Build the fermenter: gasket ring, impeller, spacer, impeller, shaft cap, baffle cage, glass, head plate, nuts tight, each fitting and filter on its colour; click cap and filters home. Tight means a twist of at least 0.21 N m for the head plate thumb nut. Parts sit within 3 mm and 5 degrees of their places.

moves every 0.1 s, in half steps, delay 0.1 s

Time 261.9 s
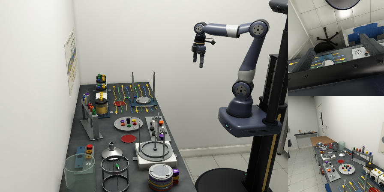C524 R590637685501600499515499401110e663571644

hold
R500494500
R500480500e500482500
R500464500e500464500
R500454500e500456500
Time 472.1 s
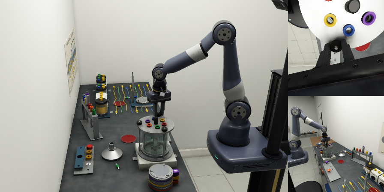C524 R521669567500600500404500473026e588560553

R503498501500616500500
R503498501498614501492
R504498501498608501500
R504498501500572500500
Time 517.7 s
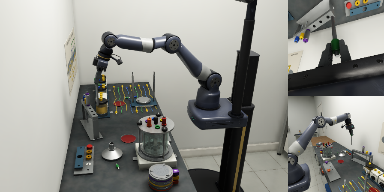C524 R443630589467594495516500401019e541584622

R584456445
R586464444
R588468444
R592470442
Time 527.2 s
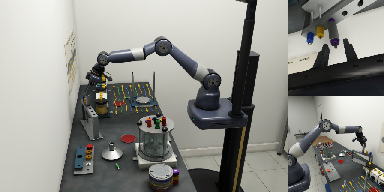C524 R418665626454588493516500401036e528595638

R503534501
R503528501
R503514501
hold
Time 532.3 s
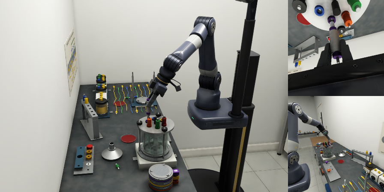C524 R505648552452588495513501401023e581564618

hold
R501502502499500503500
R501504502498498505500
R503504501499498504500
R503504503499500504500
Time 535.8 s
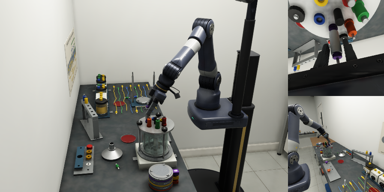C524 R504656552452588495513502401034e579565615

R496414506500500500496
R479420524498498501500
R458444544498496501500
R441470561499494503500
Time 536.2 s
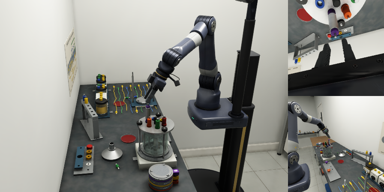C524 R503640554452587494514501401030e582562621

R429488569501494502500
R423500576501494502500
R423506576499494504500
R425508575499494504500
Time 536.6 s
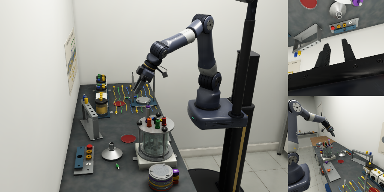C524 R488636568452587492518501402030e579562626

R425508575499494503500
R425508575499494503500
R425510577499494503500
R427512575499494504500
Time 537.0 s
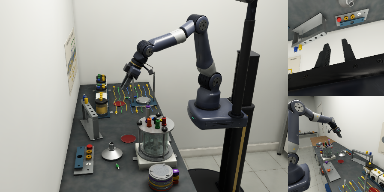C524 R469639586450586488524500403030e570564631

R427514575501494504500
R427516575501494502500
R427518575499494503500
R426518573499494503500
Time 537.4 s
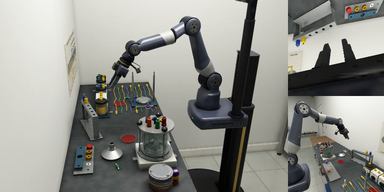C524 R455642600450585486528500404030e563566633

R426518573499494503500
R427520575499494504500
R428522574499496504500
R430524571499496503500
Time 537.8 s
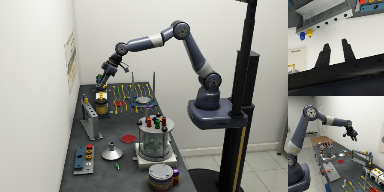C524 R439646616449584482533500405030e550573638

R428526572499494503500
R428528572499494503500
R429530569499494503500
R434536566499494504500
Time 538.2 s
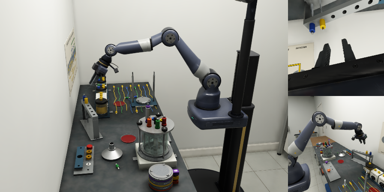C524 R423652631449583479536499407030e536584645

R441542561499494504500
R458538544
R477532525500498500500
R493516509501498502500
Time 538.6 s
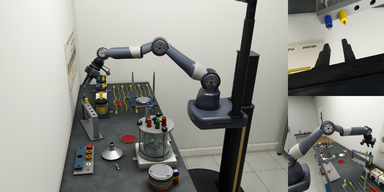C524 R410662644448582477540499409030e524601652

hold
hold
hold
hold
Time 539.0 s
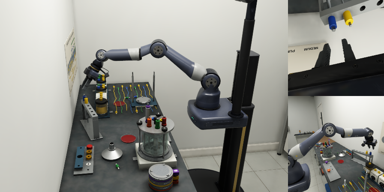C524 R409664645448582476541500409030e524602652

R504498499
R505498496
hold
hold
hold
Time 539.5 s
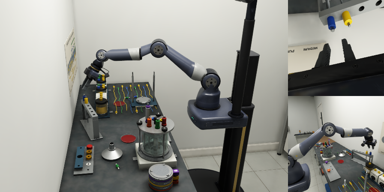C524 R410663644448582476541500409030e524601651

R501514502
R501532502
R500542500
R500542500
R502544499
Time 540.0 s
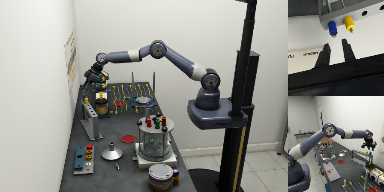C524 R409669644448582476541500409030e523603652

R503542501
R503534501
R503528501
R503516501
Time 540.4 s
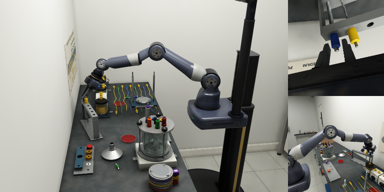C524 R409678644448582476541500409030e521606652

hold
hold
R502498499499500498492
hold
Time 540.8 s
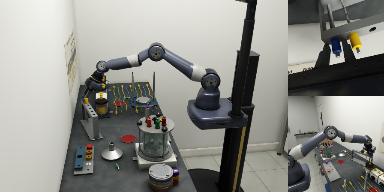C524 R409681645448582476541500409030e521607652

hold
R503498501501500502492
hold
hold
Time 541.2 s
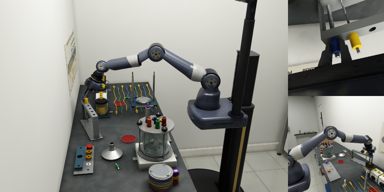C524 R409681644448582476541500409019e521607652

hold
R502498499500500500492
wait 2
R503480501
R503460501
R503440501
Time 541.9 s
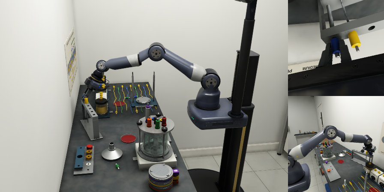C524 R409678644448582476541500409019e521606652

R503432501
R503426501
R503426501
R500424500
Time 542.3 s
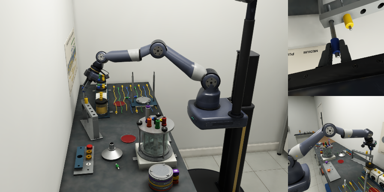C524 R409664644448582476541500409019e523602652

R502426499
R502426499
R506422498
R524420483500504500500
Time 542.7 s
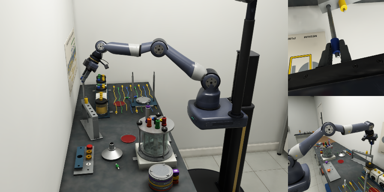C524 R409648644448582477541500409019e525600651

R545420465498506501500
R565434450498506501500
R577454441500506500500
R583468435500506500500
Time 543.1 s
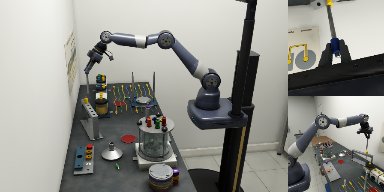C524 R419634636447582478537499407019e533588648

R585474434500506500500
R585478434500506500500
R585480434500506500500
R585484434500506500500
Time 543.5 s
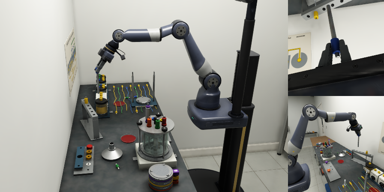C524 R437628621446582481533500406019e551572641

R587486433500506500500
R586488432500506500500
R587488433500506500500
R585490434500506500500
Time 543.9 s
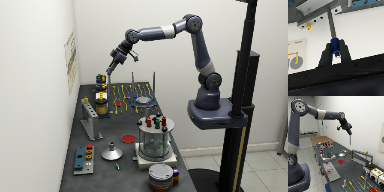C524 R455626606444581484528501404019e567564637

R584492432498504501500
R584496432498504501500
R587496433500506500500
R587496433499506498500
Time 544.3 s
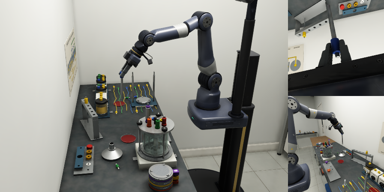C524 R473624591443581486524501403019e580559636

R585498434499506498500
R583500435498506501500
R586502432498506501500
R585504434500506500500
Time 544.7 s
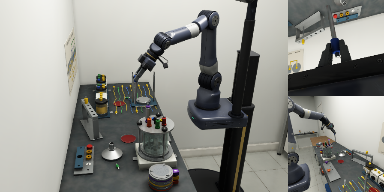C524 R492624576442581489519501402019e589558636

R583508435500506500500
R581514435499506498500
R573520442499506498500
R545528465
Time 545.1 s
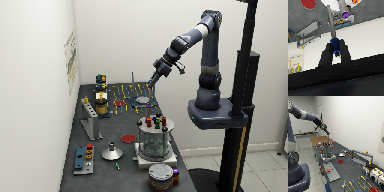C524 R509627561442581492515501401019e592558633

R517532488
R503520501
hold
hold
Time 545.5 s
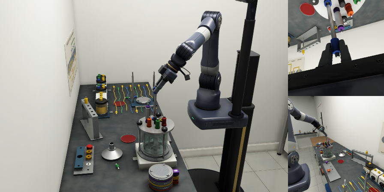C524 R513632558442581493514501401019e592558630

R499498503
hold
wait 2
R498500505
hold
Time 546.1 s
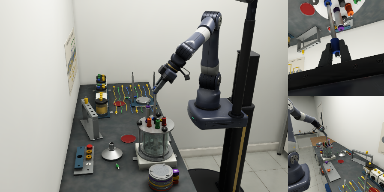C524 R513632558442581493514501401019e592558630

hold
hold
R503506501
R502516499
R500520500
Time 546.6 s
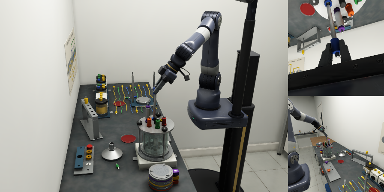C524 R513633558442581493514501401019e592558630

R501516502
R501508504
hold
hold
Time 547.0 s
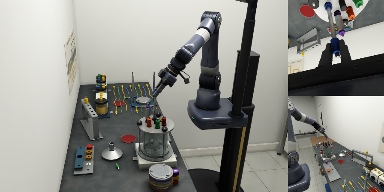C524 R513636558442581493514501401019e591559629

R501498502
R501500502
R499510503
R499524503498502501500
R499546503
R501564502501500502500
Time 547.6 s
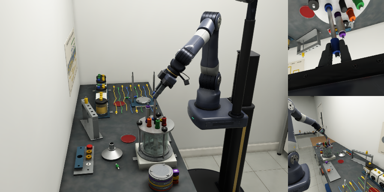C524 R513639558442581493513500401019e591559628

R501574502
R501574502
R501570502
R501564504
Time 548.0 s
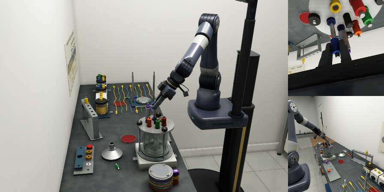C524 R513654558441580493513501401019e587561622

R501548504
R503530501
R503512501
hold
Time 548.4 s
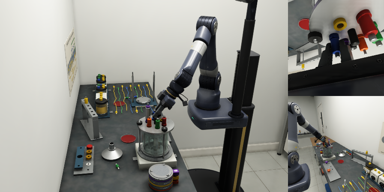C524 R513665558441580493513501401019e583563617

hold
R503500503500500500511
hold
hold
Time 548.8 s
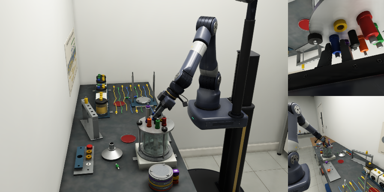C524 R513666558440580493513501401026e583563617

hold
hold
hold
R499480503
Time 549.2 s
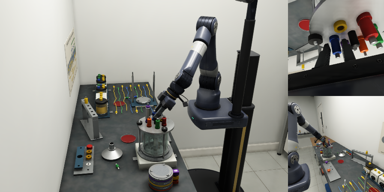C524 R513666558441580493513501401030e583563617

R499456503
R501426504
R498406505
R484408516
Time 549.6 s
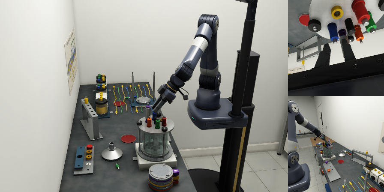C524 R513654558441580493513501401030e586561621

R464424530499502498500
R439452549
R420478562501502497500
R412494569501502496500
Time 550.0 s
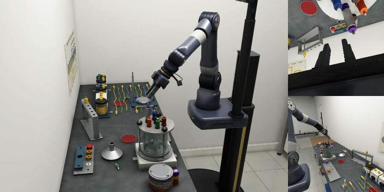C524 R503641566442581493512501401030e589559629

R410500570501504496500
R413502571
R414506568501502497500
R412506569501502497500
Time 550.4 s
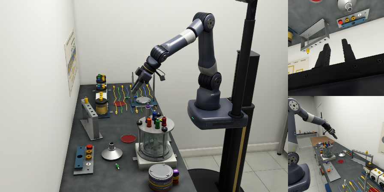C524 R484641580444583495510501401030e582560630

R414508568501504497500
R415510570499504498500
R414512568499502498500
R412514569501502497500
